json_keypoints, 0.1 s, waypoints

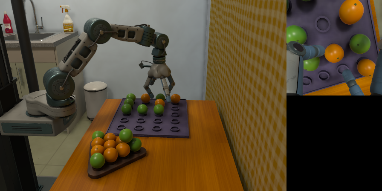R 592 143 88, 0 0 -100, 93 38 0, 58, tips 0 -39 157, 124 0 138, 0 39 158, -124 0 138. Base. Camera 650 -1096 580, -10 92 -37, 99 10 -3
{"arm": {"points": [591.6, 142.6, 208.2, 555.9, 128.1, 88.0, 628.1, 157.8, 88.3], "thumb": [0.0, -38.5, 157.3], "index": [123.8, 0.0, 138.3], "middle": [0.0, 38.6, 157.7], "ring": [-123.6, 0.0, 138.3]}, "base": [0.0, 0.0, 0.000]}

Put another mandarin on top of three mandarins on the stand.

{"arm": {"points": [592.4, 142.6, 188.2, 555.3, 128.5, 68.2, 628.7, 157.4, 68.1], "thumb": [0.0, -38.4, 157.3], "index": [124.0, 0.0, 138.0], "middle": [0.0, 39.0, 157.6], "ring": [-123.7, 0.0, 138.2]}, "base": [0.0, 0.0, 0.001]}
